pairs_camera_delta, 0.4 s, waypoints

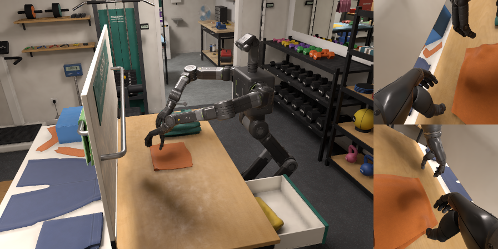R -136 25 1965, -3 91 41, -63 30 -72, 55, tips 15 12 125, 21 81 125, 4 82 125, -12 82 122, -28 85 109. L -185 128 1779, -13 94 32, 87 26 -41, 55, tips 15 -12 124, 21 -82 126, 4 -81 125, -13 -82 122, -28 -85 109. Base. Camera 1837, -3 -90 -44

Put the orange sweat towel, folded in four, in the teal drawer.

R: position x=+71 y=+38 z=-27 rotation rx=+1.9 ry=-23.3 rz=-10.9 grip=-1 thumb thumb_x=+0 thumb_y=+0 thumb_z=+0 index index_x=+0 index_y=+0 index_z=+0 middle middle_x=+0 middle_y=-1 middle_z=+0 ring ring_x=+0 ring_y=+0 ring_z=+0 little little_x=+0 little_y=+0 little_z=+0 | L: position x=-6 y=+1 z=+48 rotation rx=-4.4 ry=+17.8 rz=+10.9 grip=+1 thumb thumb_x=+0 thumb_y=+0 thumb_z=+0 index index_x=+0 index_y=+0 index_z=+0 middle middle_x=+0 middle_y=+0 middle_z=+0 ring ring_x=+0 ring_y=+0 ring_z=+0 little little_x=+0 little_y=+0 little_z=+0 | base forward=+0 left=+0 turn_left=+0.0
